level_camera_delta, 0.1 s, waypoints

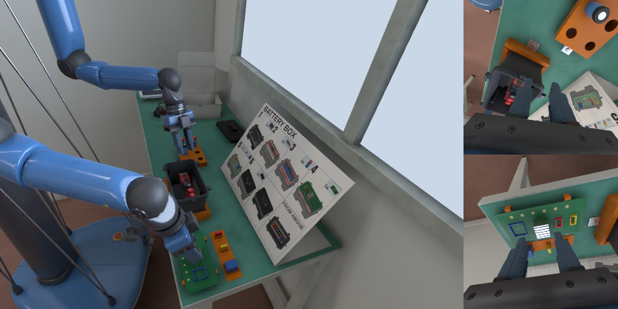R -48 553 349, 35 93 14, -37 0 93, 44. L -114 493 678, 24 93 -28, 75 1 66, 30. Base. Camera 621, 5 60 80, 100 -8 0

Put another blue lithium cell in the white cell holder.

R500500500500502500500 L484504575501475500506 B500500500
